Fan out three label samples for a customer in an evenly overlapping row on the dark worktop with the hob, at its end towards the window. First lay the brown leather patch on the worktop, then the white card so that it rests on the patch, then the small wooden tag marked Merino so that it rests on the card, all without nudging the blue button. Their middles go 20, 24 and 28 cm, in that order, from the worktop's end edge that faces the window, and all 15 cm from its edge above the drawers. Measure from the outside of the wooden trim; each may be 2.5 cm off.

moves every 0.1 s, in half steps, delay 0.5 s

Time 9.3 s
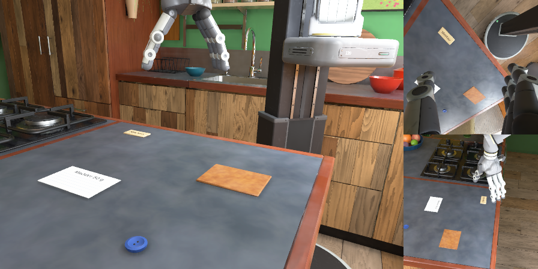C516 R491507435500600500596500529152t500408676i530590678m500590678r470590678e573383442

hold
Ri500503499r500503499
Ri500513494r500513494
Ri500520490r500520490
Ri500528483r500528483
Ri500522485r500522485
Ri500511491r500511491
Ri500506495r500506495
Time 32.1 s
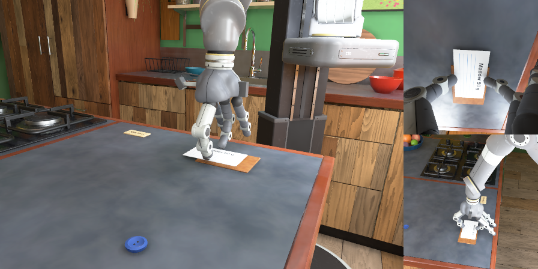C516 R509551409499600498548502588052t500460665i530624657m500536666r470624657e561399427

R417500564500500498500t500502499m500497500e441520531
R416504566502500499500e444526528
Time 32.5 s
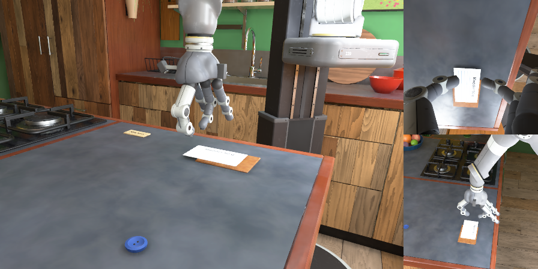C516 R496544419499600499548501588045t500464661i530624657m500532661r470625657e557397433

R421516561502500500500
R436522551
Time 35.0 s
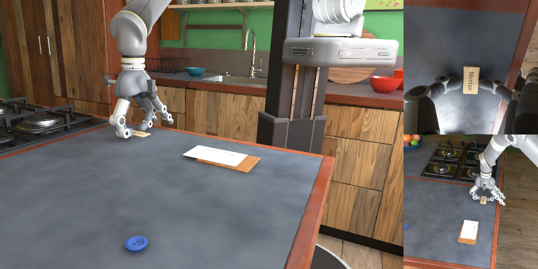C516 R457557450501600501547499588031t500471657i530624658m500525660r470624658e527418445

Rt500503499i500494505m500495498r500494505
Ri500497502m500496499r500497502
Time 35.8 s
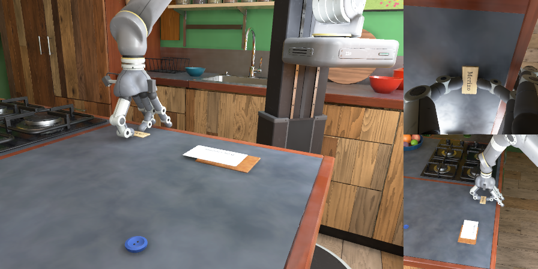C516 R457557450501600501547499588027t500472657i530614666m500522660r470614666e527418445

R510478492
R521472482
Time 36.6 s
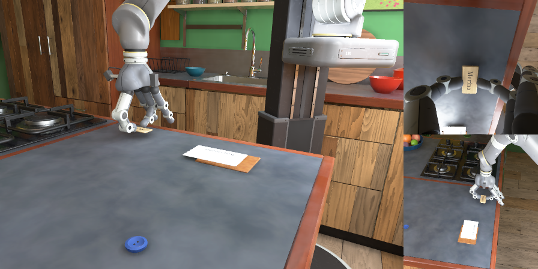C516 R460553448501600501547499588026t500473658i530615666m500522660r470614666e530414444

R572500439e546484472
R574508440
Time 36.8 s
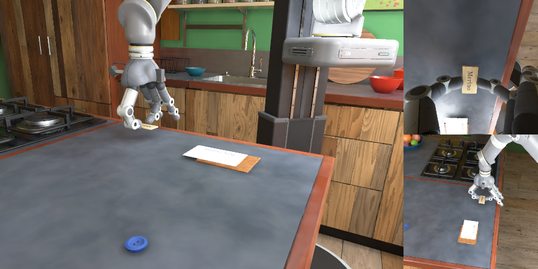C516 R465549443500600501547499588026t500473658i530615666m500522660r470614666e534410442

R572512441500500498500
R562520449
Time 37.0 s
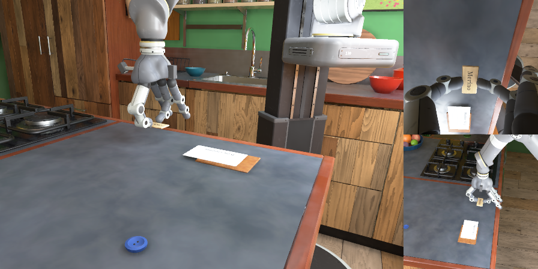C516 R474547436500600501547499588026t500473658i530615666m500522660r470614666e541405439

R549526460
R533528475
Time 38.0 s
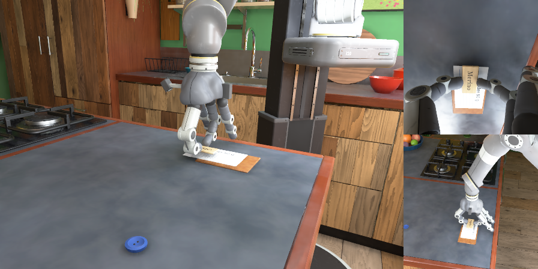C516 R502554413501600502548498588026t500473658i530615666m500522660r470614666e556404425

Rt500501500m500499500
R502498500t500498500m500502500
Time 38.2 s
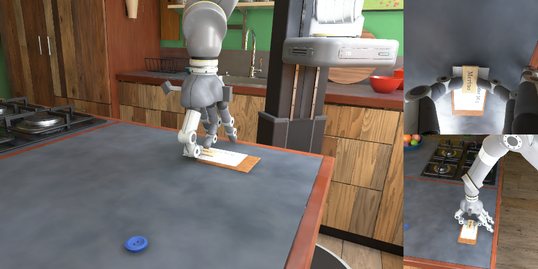C516 R502555413501600502547498588026t500473658i530615666m500522660r470614666e556405425

Rt500497500m500503500
Rt500495500i500501499m500506500r500501499
Rt500498500i500505496r500506496
Ri500506495m500504500r500506495
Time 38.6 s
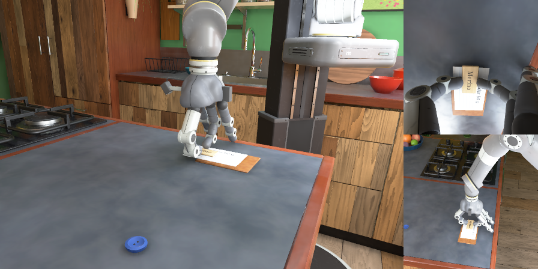C516 R502555413501600502547498588026t500472657i530615666m500522660r470614666e556405425

Ri500509492r500508493
Ri500505496r500507494
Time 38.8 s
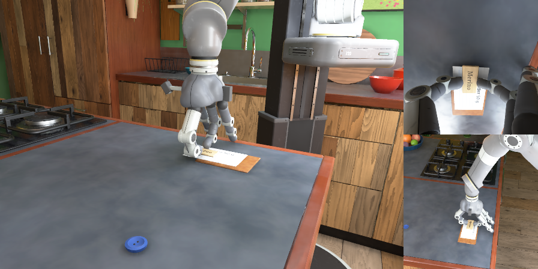C516 R502555413501600502547498588027t500472658i530615666m500523660r470614666e556405425

Ri500505496
Ri500505496
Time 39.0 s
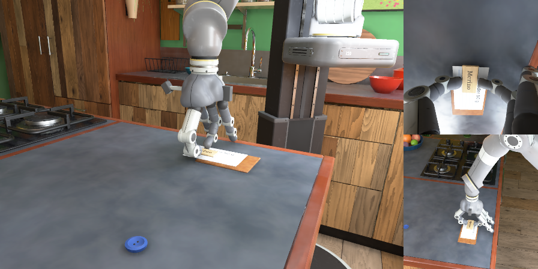C516 R502555413501600502547498588033t500469658i530614666m500526660r470614666e556405425

R500498500i500504496
R500492500i500503497
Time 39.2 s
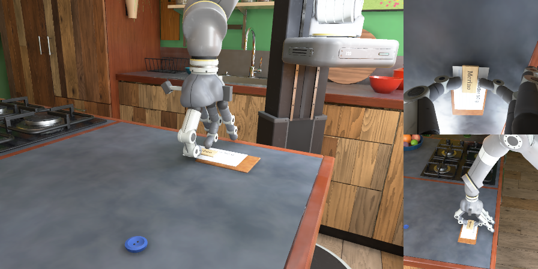C516 R502555413501600502547498588036t500469657i530617663m500528660r470619662e556405425

R500482500i500503497
R499464498t500493502i500505496m500508503
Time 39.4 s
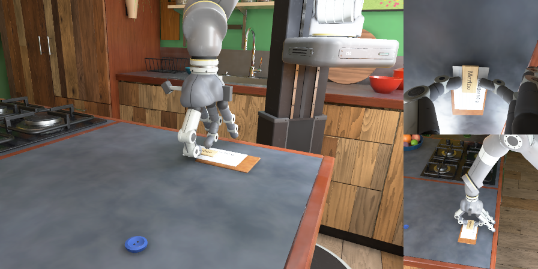C516 R502555413501600502547498588036t500469657i530619662m500529660r470623659e556405425

R496442493t500490510m500517516
R493426486t500483518i500503497m500513515e530462520
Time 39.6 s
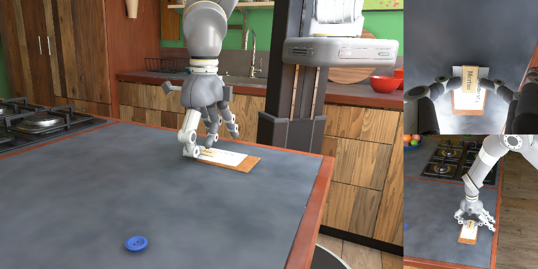C516 R502555413501600502547498588036t500469657i530622659m500529660r470624658e556405425

R489418479m500507510e530464520
R486422474m500505505e530472513
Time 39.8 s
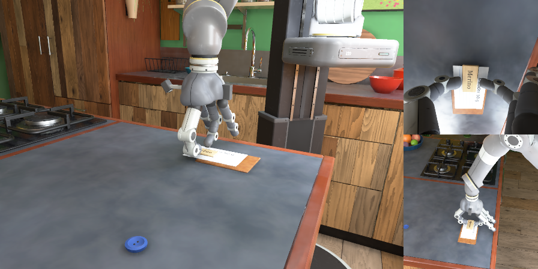C516 R502554413501600502547498588036t500469657i530621660m500529660r470624658e556404425

R486436472e520482509
R489458479t500499500
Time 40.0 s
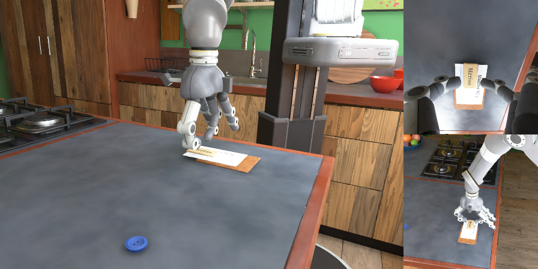C516 R502549412501600501548498588043t500467659i530623658m500533663r470624657e558402426

R494482492
Rt500500499
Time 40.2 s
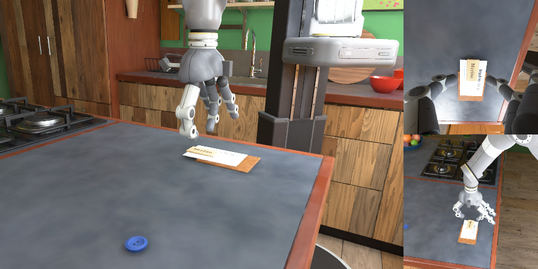C516 R501540410501600501548498588064t500456670i530625657m500544675r470624657e562398428

hold
hold
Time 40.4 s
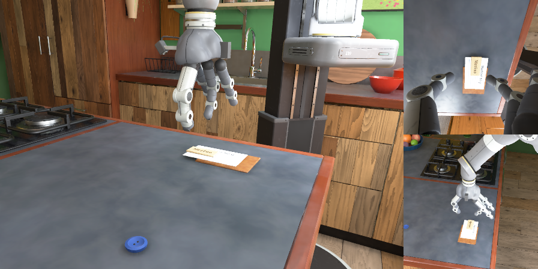C516 R499531407501600501547499588073t500450677i530625656m500547677r470624657e565394430

hold
hold
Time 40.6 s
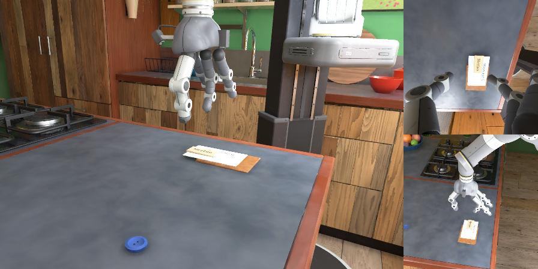C516 R498528405501600502548498588075t500450676i530625656m500548678r470624657e566393431

hold
hold
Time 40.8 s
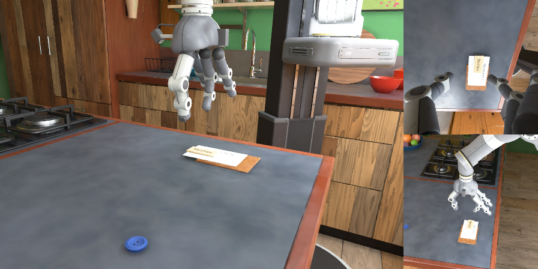C516 R498528405501600502547498588075t500450676i530625656m500549678r470624657e566393431

hold
hold
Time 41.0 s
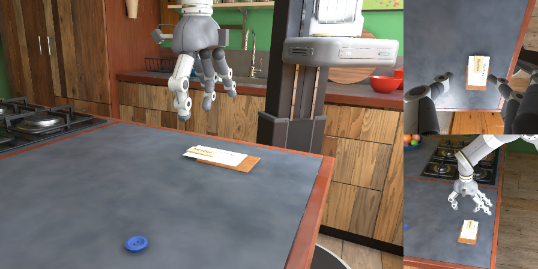C516 R498528405501600502547498588075t500450676i530625656m500549678r470624657e566393431

hold
hold
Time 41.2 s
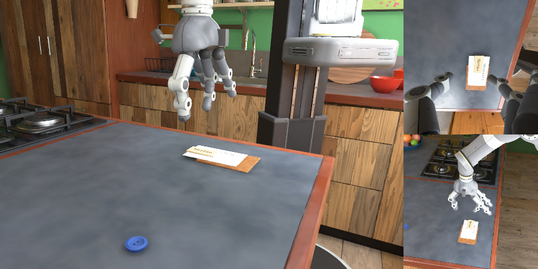C516 R498528405501600502547498588075t500450676i530625656m500549678r470624657e566393431

hold
hold
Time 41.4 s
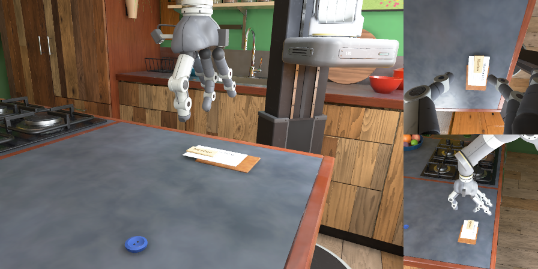C516 R498528405501600502547498588075t500450676i530625656m500549678r470624657e566393431

done
